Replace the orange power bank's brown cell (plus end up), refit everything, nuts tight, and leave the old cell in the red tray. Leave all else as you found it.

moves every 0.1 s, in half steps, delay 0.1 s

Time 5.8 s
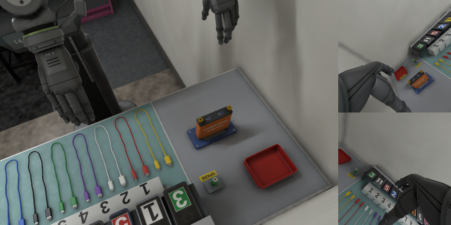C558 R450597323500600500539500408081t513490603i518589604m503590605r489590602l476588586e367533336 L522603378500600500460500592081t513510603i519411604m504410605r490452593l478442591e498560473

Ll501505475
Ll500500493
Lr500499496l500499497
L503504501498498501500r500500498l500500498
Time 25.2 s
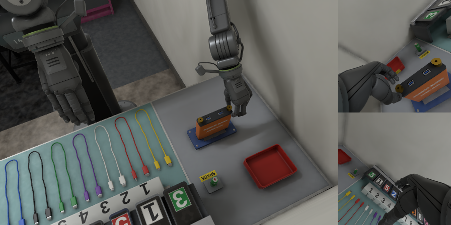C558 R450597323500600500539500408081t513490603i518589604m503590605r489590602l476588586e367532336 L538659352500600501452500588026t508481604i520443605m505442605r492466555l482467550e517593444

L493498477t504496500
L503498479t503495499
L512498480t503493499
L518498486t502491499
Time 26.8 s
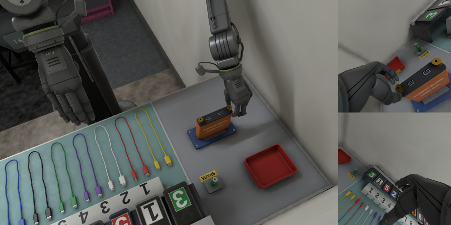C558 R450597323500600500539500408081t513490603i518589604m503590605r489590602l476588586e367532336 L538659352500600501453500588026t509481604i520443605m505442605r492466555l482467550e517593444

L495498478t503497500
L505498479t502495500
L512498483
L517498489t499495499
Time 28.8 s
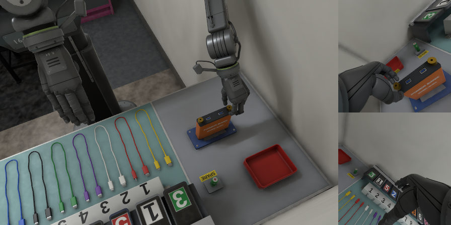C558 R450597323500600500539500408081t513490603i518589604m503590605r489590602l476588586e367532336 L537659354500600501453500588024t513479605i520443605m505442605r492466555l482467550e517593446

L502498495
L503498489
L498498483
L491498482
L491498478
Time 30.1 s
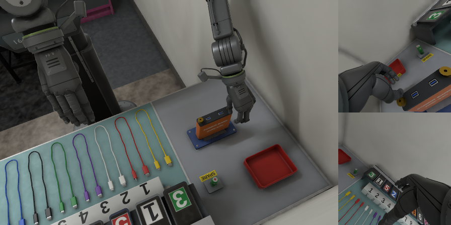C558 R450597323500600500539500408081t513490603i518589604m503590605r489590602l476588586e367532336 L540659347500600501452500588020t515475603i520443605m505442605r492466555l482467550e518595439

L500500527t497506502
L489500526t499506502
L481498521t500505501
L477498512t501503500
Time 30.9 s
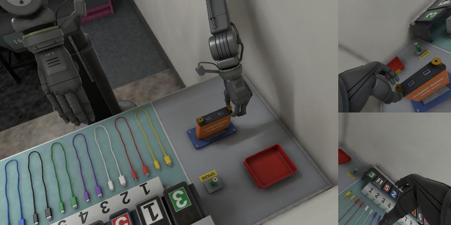C558 R450597323500600500539500408081t513490603i518589604m503590605r489590602l476588586e367532336 L538659352500600501453500588022t510479605i520444605m505444605r492466555l482467550e517593444

Li500504500m500505500
Li500505500m500505500
Li500507500m500505500
Lm500501500
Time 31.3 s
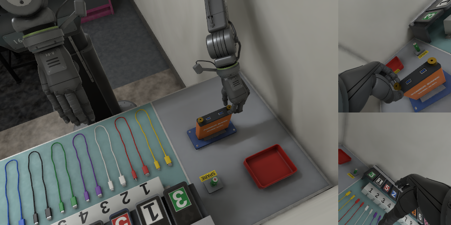C558 R450597323500600500539500408081t513490603i518589604m503590605r489590602l476588586e367532336 L537659354500600500453500588016t513479605i520449606m505450606r492466555l482467550e517593446

Lt500495499i499502499m500502499
Lt500490498i499503498m500504498r499500499l500500499
Lt501485496i498505497m500507497r499500497l500500498
L497496504t501487496i499506497m500507496l501500498
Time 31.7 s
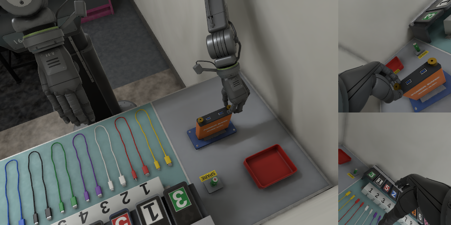C558 R450597323500600500539500408081t513490603i518589604m503590605r489590602l476588586e367532336 L537659353500600501453500588011t513475604i520451606m505451606r492466555l482467550e517593446

L496492502t501491497l501500498
L496486502t500494498i499505498m500505497r500500498l501499498
L496478502r500500498
L496474502r500500498l500500498
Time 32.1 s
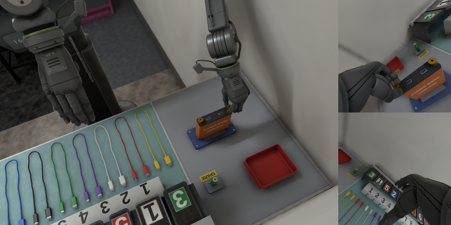C558 R450597323500600500539500408081t513490603i518589604m503590605r489590602l476588586e367532336 L537658354500600501452500588009t514474604i520452605m506452605r491466552l482467547e517592446

Lt500492498i499504499m499504499r500500498l500500498
L498488501
Lr500499498l500500498
hold
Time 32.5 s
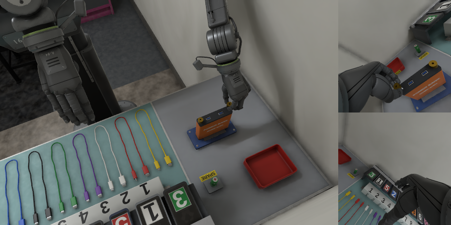C558 R450597323500600500539500408081t513490603i518589604m503590605r489590602l476588586e367532336 L537655354500600501453500588010t514474604i520452605m505452605r492466550l482466545e516592446

hold
L507484505
L520476508500504500500t499493498r500499499l500499499
L539498516499506498500
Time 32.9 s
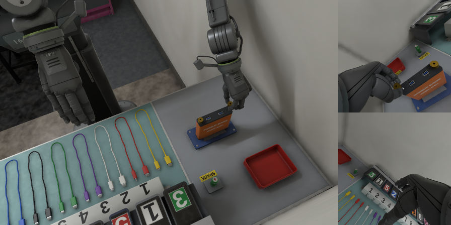C558 R450597323500600500539500408081t513490603i518589604m503590605r489590602l476588586e367532336 L538654354500600501453500588009t514474604i520452605m505452605r492465548l482467544e516591447

L551536521500510500500
L551580521500508500500
L543608518500508500500t500491497i499505498m500505497r500499499l500499500
L535624516499506498500t500490497m500506497
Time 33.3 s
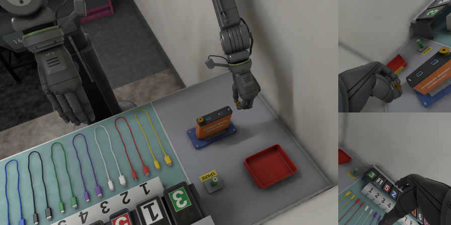C558 R450597323500600500539500408081t513490603i518589604m503590605r489590602l476588586e367532336 L546661357500600501457499590009t513474604i520452605m505452605r492464548l482466543e516592446

L530628514t500488497i499506498e504540455
L522612513499504498500
L519588511
L511562508t500489496
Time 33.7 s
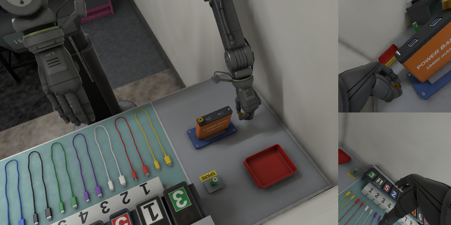C558 R450597323500600500539500408081t513490603i518589604m503590605r489590602l476588586e367533336 L551681359500600500460500591009t513473604i520452605m505452605r492464547l481465543e517598440

L505540504t500492497i499504498m500505498
Lt500497499i500501499m500502499
Lt500501500i500499500m500499500
Lt500501500i500499500
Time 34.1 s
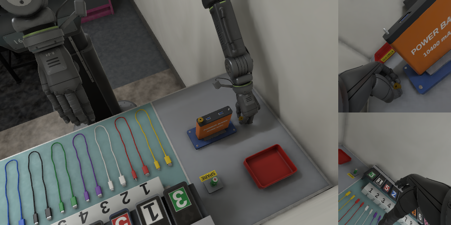C558 R450597323500600500539500408081t513490603i518589604m503590605r489590602l476588586e367533336 L552688359500600500460500592010t513474604i520451605m505452605r492464547l481465543e517602437

Lt500502500i500498500m500498500
Lt500502500i500497500m500498500
Lt500506500i500492500m500492500r500501501l500500501
Li500492500m500492500r500500503
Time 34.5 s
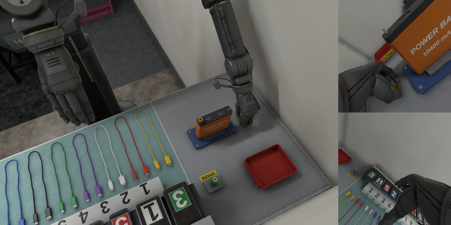C558 R450597323500600500539500408081t513490603i518589604m503590605r489590602l476588586e367533336 L552688359500600500460500592015t513476604i521449605m505449605r492464547l481465543e517602437

Lt500503500r500501504l500501503
L496494500r500503504l501502505
L496476500r500502505l501501503
L496450500500502500500i499500500r500500503
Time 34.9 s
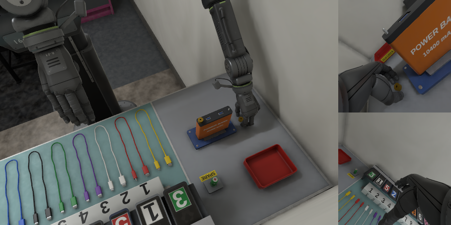C558 R450597323500600500539500408081t513490603i518589604m503590605r489590602l476588586e367533336 L552688359500600500460500592026t513480604i521442605m505442605r492466551l482466547e517602437

L488418499500506500500r500499503l500500501
L482390496500510500500i500499500m500499500r500500502
L470374490500516500500
L461370486500522500500l500500501
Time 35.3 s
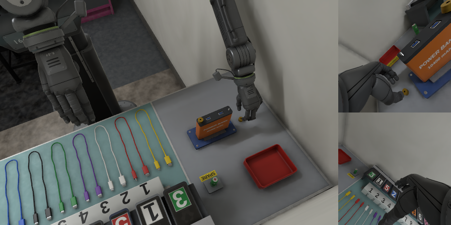C558 R450597323500600500539500408081t513490603i518589604m503590605r489590602l476588586e367533336 L551675359500600500463500593026t513480604i520441605m505441605r492466555l482466548e517597441

L453378483500528500500l501501502
L450394481500532500500
L444426479500534500500
L439458477501536502500
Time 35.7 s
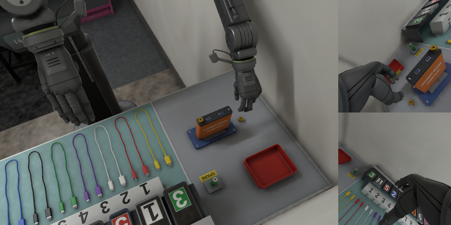C558 R450597323500600500539500408081t513490603i518589604m503590605r489590602l476588586e367533336 L544656356501600500478500597027t513480604i520441605m505441605r492466555l482467550e516592446

L438482475501538502500
L438492475500540500500
L436496476500542500500
L434498475500544500500
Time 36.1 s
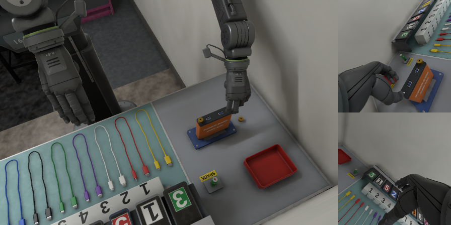C558 R450597323500600500539500408081t513490603i518589604m503590605r489590602l476588586e367533336 L534652352501600500499500600027t513480604i520441605m505441605r492466555l482467550e517592445

L431500475501544502500
L431500475501544502500
L436502476500540500500
L444504479500536500500
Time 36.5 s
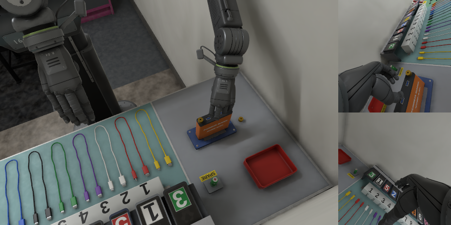C558 R450597323500600500539500408081t513490603i518589604m503590605r489590602l476588586e367533336 L523652348501600501524499597027t513480604i520441605m505441605r492466555l482467550e517593441

L448510482500532500500
L452512482501530502500e503508467
L465510489498522501500
hold
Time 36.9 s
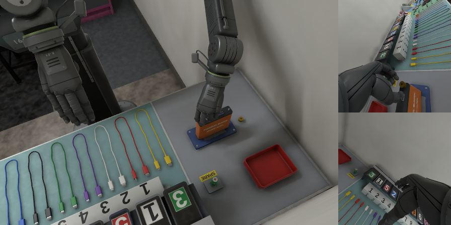C558 R450597323500600500539500408081t513490603i518589604m503590605r489590602l476588586e367533336 L515654344501600501542499591027t513480604i520441605m505441605r492466555l482467550e518595437

L491502500500504500500
hold
hold
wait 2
L498506501
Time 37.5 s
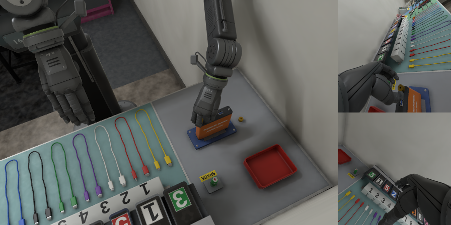C558 R450597323500600500539500408081t513490603i518589604m503590605r489590602l476588586e367532336 L514655344500600501545499589027t513480604i520441605m505441605r492466555l482467550e518595435

L498516501t500499500i500502500m500503500
L498522501t500497500i500504500m500505500
L497522499
L496516500t500497501i500504501m500505500
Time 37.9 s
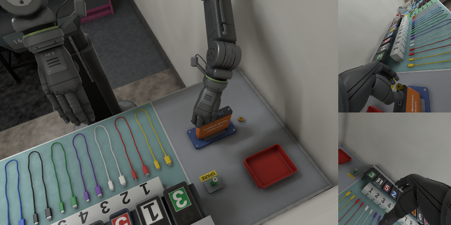C558 R450597323500600500539500408081t513490603i518589604m503590605r489590602l476588586e367532336 L514658344500600501545499589023t513479604i520443605m505444605r492466555l482467550e518596435

Lt499497501i500504501m500505500
Lt499497500i500505500m500505500
Lt500495500i500507500m500505500
Lt500495500i500507500m500505500
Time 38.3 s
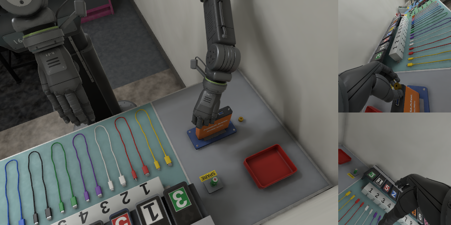C558 R450597323500600500539500408081t513490603i518589604m503590605r489590602l476588586e367532336 L514659344500600501545499589014t512476605i520448606m505450605r492466555l482467550e518597434

L498498501500494500500t500497500i499506500m501500500
L498498501500464500500t500496499i499503499m500503499
L499500503499430498500t501488496i498505497m500506497r500500498l500499499
L497500504499404498500t502486495i498506496m499507496l500500498
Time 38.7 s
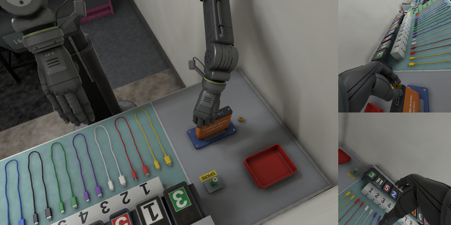C558 R450597323500600500539500408081t513490603i518589604m503590605r489590602l476588586e367532336 L514659343500600501535499594011t512474605i520451606m505451606r492466555l482467550e518596435

L496498502499394498500t502486495i498508497m500508496r500500497
L496498502497390499500t503486495i498510497m500509496l501500498
L497496499496394500500t502489497i499508498m500507497
L497494499495422498500t501496499i499502499m499503499r500500501l500499500
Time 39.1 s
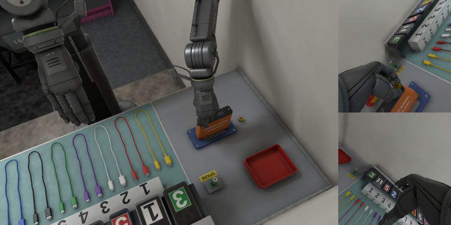C558 R450597323500600500539500408081t513490603i518589604m503590605r489590602l476588586e367532336 L514660344500600502478498597009t511472604i520451606m506450605r492466553l483467548e518596438

Lt501500500i499499500m499500500l500500501
Lt501501500i499497500m499499500
L498496501500494500500t501501500i500497500m500498500
L500498496t500502500i500497500m500497500
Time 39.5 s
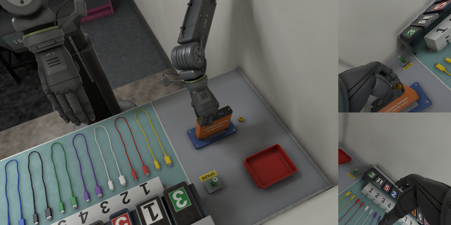C558 R450597323500600500539500408081t513490603i518589604m503590605r489590602l476588586e367532336 L514659344501600500453500588013t512475604i520449606m505449606r492466554l482467548e518597437

L501500488t500505500i500493500m500493500
L498500483t501506500r500500501l500500501
L493500481
L492500479i500499500m501499500r500500501l500500501
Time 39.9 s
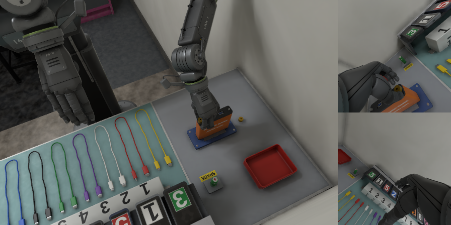C558 R450597323500600500539500408081t513490603i518589604m503590605r489590602l476588586e367532336 L514659342500600500452500588026t512481605i520443606m505443606r492466554l482467549e518598435

L495498478r500500501l500500501
L503498479t501498499
L512498480t501496499
L519498488
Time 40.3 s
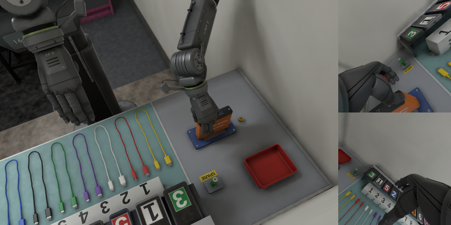C558 R450597323500600500539500408081t513490603i518589604m503590605r489590602l476588586e367532336 L514659338500600501452500588030t514485605i520443606m506443606r492466555l482467550e518599432

L522498495t499493499
L523498506t496493499
L522498516t494493499
L514498524t490493500
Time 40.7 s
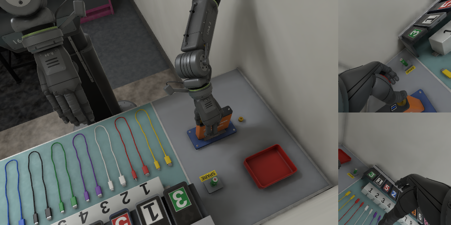C558 R450597323500600500539500408081t513490603i518589604m503590605r489590602l476588586e367532336 L517659337500600500452500588027t521482604i520443606m506443606r492466555l482467550e518599431

L508498529t489497500
L496500531t487502501
L485502528t490508501
L475500517t493511502
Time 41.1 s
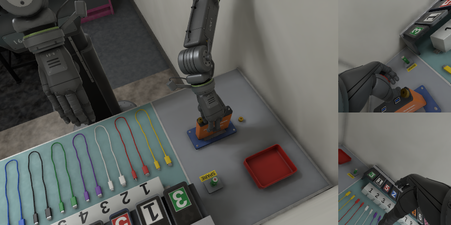C558 R450597323500600500539500408081t513490603i518589604m503590605r489590602l476588586e367532336 L518659341500600500452500588015t510470602i520443606m506443606r492466555l482467550e518598434

L471498506t499509501
L474498493t504503501
L479500486t506500501
L486500480t506498500
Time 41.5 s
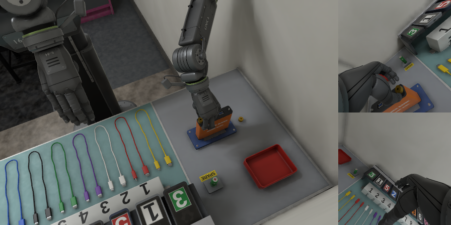C558 R450597323500600500539500408081t513490603i518589604m503590605r489590602l476588586e367532336 L515659342501600500452500588027t507482604i520443606m506443606r492466555l482467550e518598435

L495498478t505496500
L504498478t504494499e502500477
L512498480t503493499
L519498488t502491499
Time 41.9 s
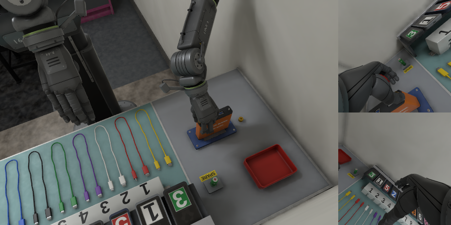C558 R450597323500600500539500408081t513490603i518589604m503590605r489590602l476588586e367532336 L514659338500600500452500588029t514484605i520443606m506443606r492466555l482467550e518599432

L523498497t499492499
L523498506t497493499
L520498517t495497499
L512498523t494500500
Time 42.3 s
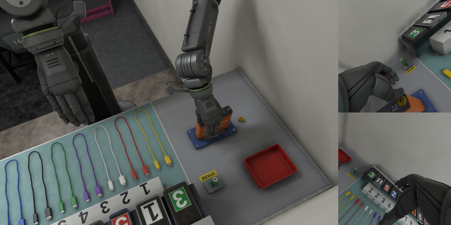C558 R450597323500600500539500408081t513490603i518589604m503590605r489590602l476588586e367533336 L517659337500600500452500588019t517474604i520443606m506443606r492466555l482467550e518598431

L503500528t495503500
L490500525t496506501
L482500522t497509502
L477500516t498511502
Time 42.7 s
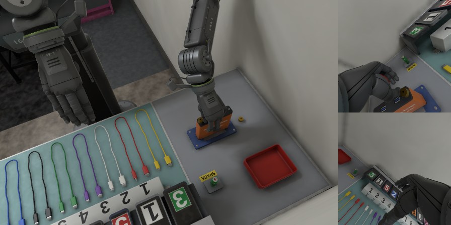C558 R450597323500600500539500408081t513490603i518589604m503590605r489590602l476588586e367532336 L518659341501600500452500588015t511470602i520443606m506443606r492466555l482467550e518597434

L472500507t501512502
L471498497t503510502
L475498486t505507501
L483498480t504503501
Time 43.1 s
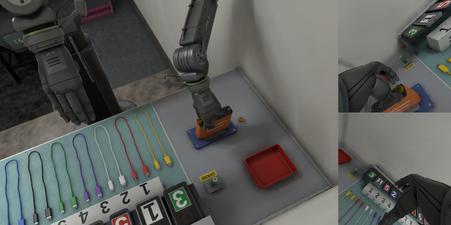C558 R450597323500600500539500408081t513490603i518589604m503590605r489590602l476588586e367532336 L515659342500600500452500588028t510483605i520443606m506443606r492466555l482467550e518597435

L493500477t503499500
L505498479t501496500
L512498483t500494499
L520498490t500494499
